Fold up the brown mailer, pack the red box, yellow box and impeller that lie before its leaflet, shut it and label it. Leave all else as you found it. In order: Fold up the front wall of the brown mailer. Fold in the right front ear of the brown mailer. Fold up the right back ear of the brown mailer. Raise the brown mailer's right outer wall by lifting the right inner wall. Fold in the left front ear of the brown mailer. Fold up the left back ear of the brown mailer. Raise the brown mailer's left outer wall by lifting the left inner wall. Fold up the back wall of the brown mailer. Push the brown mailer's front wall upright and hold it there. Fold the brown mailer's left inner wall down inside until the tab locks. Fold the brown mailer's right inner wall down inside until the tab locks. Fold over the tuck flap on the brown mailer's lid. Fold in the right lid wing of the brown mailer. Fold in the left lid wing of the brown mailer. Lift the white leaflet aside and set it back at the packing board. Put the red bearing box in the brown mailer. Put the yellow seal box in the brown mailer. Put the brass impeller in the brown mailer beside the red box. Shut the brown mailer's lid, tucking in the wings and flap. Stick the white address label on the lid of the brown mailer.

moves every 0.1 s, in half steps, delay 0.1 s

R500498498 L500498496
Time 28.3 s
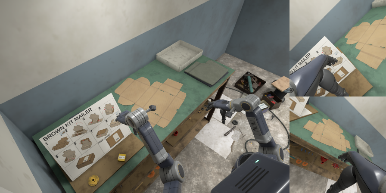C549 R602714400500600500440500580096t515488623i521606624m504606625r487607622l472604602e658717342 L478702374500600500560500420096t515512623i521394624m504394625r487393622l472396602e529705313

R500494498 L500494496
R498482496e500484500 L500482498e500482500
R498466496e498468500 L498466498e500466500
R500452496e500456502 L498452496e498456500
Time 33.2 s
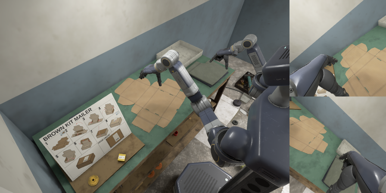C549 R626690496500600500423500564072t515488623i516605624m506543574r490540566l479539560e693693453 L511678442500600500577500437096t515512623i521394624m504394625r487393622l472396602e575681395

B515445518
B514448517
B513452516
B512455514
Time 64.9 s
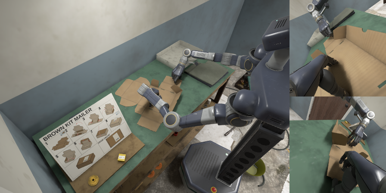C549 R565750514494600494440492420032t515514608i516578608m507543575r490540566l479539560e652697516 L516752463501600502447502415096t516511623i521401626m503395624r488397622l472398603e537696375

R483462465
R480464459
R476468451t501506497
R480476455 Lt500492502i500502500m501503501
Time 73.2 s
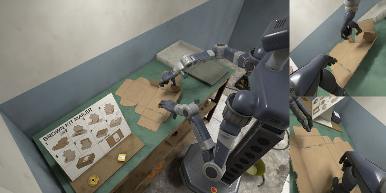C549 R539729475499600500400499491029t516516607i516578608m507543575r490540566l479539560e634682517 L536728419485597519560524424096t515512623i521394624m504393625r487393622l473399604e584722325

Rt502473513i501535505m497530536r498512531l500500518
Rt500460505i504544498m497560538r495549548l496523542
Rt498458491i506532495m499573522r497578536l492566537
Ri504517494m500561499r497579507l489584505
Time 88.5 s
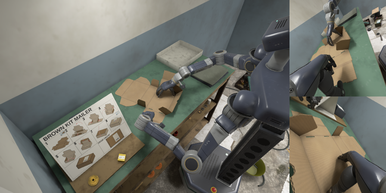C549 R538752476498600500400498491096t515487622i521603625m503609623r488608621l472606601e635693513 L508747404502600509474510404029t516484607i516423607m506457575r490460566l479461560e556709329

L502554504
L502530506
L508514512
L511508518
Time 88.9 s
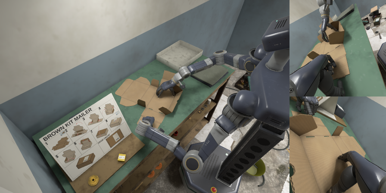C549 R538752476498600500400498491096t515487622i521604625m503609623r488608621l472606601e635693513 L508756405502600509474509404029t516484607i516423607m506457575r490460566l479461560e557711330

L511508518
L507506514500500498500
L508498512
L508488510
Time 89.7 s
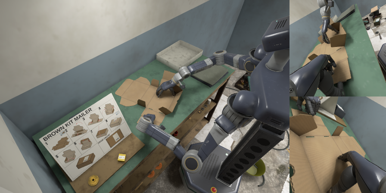C549 R538752476498600500400498491096t514486622i521604625m503609623r488608621l472606601e635693513 L509751408502600508474508404031t516486608i516423607m506457575r490460566l479461560e556710330

L517460531t501495497e486486501
L521462539
L526466545t501495497
L524474545t501495498
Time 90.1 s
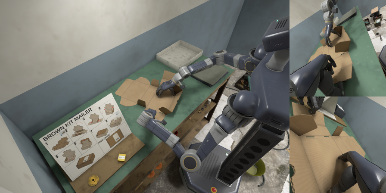C549 R538752476498600501400498491096t514486622i521604625m503609623r488608621l472606601e635693513 L511742412502600508474508404029t516484607i516423607m506457575r490460566l479461560e552707331

L506488508506500498500
L485500469508500496500
L483500465t500501500
Lt500503501
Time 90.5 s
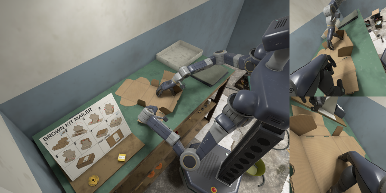C549 R538752476498600500400498491096t515486622i521604625m504609623r488608621l472606601e635693513 L511740411503599511474512404025t517480605i516423607m506457575r490460566l479461560e554707330

Lt499503501
hold
hold
Lt500501500
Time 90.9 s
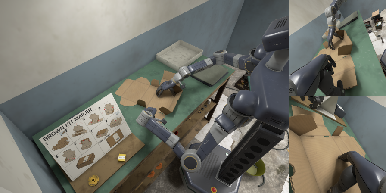C549 R538752476498600500400498491096t515486622i521604625m503609623r488608621l472606601e635693513 L511739411504599512474512404028t516483606i516423607m506457575r490460566l479461560e554707330

L496516488504500500500
L485544469510500498500
L483564465514500497500e524522497
L491570480514500497500
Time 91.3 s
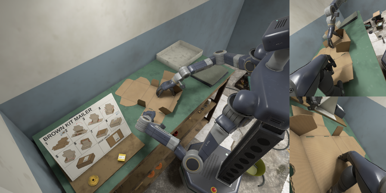C549 R538752476498600500400498491096t515486622i521604625m503609623r488608621l472606601e635693513 L509747406505598518474519405028t516483607i516423607m506457575r490460566l479461560e558711329

L500552498512500496500
L506524512508500498500
L513506525504500500500
L521500537502500500500
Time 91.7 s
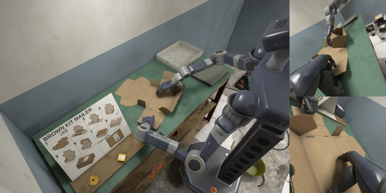C549 R538752476498600500400498491096t515486622i521604625m503609623r488608621l472606601e635693513 L509755408507597525475526407028t516483607i516423607m506457575r490460566l479461560e560714331

L521484537498500500500
L515454529494500502500e482484495
L511436522492500502500
L513432525492500502500
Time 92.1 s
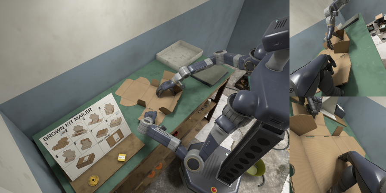C549 R538752476498600500400498491096t515486622i521605625m503609623r488608621l472606601e635693513 L513746414506597521475522406029t516483607i516423607m506457575r490460566l479461560e558712331

L517436533492500502500
L520442541492500502500
L524448547492500502500
L526452551492500502500
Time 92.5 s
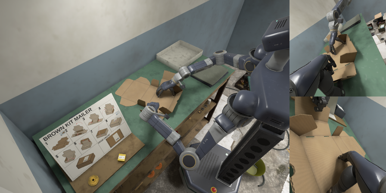C549 R538752476498600500400498491096t515486622i521605625m503609623r488608621l472606601e635693513 L517734422505599515474516405029t516484607i516423607m506457575r490460566l479461560e551707333

L528458555492500502500e463470523
L530466557494500504500e463472529
L532476561494500502500e469478535
L534486563e472486541
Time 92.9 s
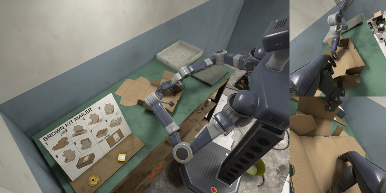C549 R538752476498600500400498491096t515486622i521605624m503609623r488608621l472606601e635693513 L523726434503599510474510404029t516484607i516423607m506457575r490460566l479461560e544702340

L532494565498500502500e478492541
L534504563e484496543
L532512563e488498544
L532520561
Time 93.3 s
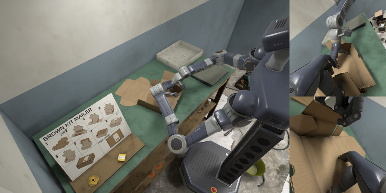C549 R538752476498600500400498491096t515486622i521605624m503609623r488608621l472606601e635693513 L530727448502600508474509404029t516484607i516423607m506457575r490460566l479461560e540700349

L524520545
L511510520
L502488504
L498456498
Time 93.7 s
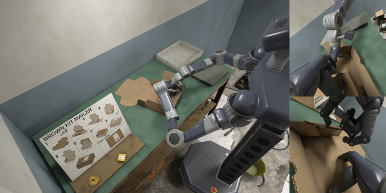C549 R538752476498600500400498491096t515486622i521605624m503609623r488608621l472606601e635693513 L533728454502600509474509404029t516484607i516423607m506457575r490460566l479461560e539700353

L498436496
L500432496
L500448496e482468503
L500474498
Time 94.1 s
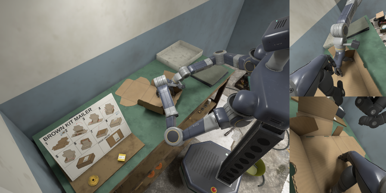C549 R538752476498600500400498491096t515486622i521605624m503609623r488608621l472606601e635693513 L533715453502600509474509404029t516483607i516423607m506457575r490460566l479461560e535694354

hold
hold
hold
hold
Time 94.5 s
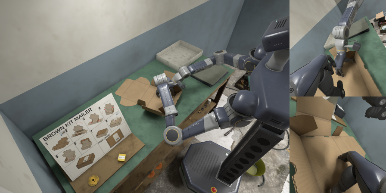C549 R538752476498600500400498491096t515486622i521606624m503609623r488608621l472606601e635693513 L533714453502600509474509404029t516483607i516423607m506457575r490460566l479461560e535693354

L460512496502504512500t500496500i500504501
L420524493503510526500t501491500i501508501
L406528490505512532500t500494499i500505499m500500498r500500499l500500499
L406528490505512532500t500499500i500503500m500500499r500500501l501500500
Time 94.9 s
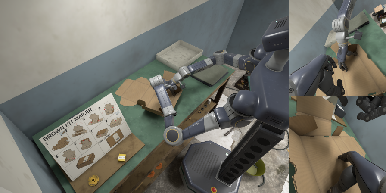C549 R538752476498600500400498491096t515486622i521606624m503609623r488608621l472606601e635693513 L519718452487599511467507406019t516477607i517429608m506457574r490460566l479461560e535693354

L406530490505510532500t501500500i500505500r500500501e500498496
L408532493505510530500t501500500m500500501e500498500
L416540497503508526500t501497500e502504508
L428552505503506520500t500496500i500501500e503510518
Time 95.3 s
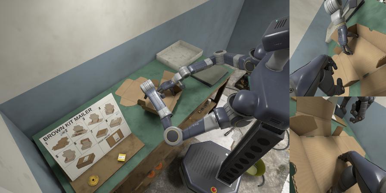C549 R538752476498600500400498491096t515486622i521606624m503609623r488608621l472606601e635693513 L498725451468593516459502409016t517477606i517433608m506457574r490460567l479461560e535694354

L443566514502504512500t500494498i501507497m500500499r500500498l500500499e503514528
L457572518t500498500i500500499m500499500r500500499l499500500e505516536
L473566513t500497499i501504498m500500499r500500499l500500499e507516532
L488552508t500501501i499497501m500500501r500500501l500500501e507514520
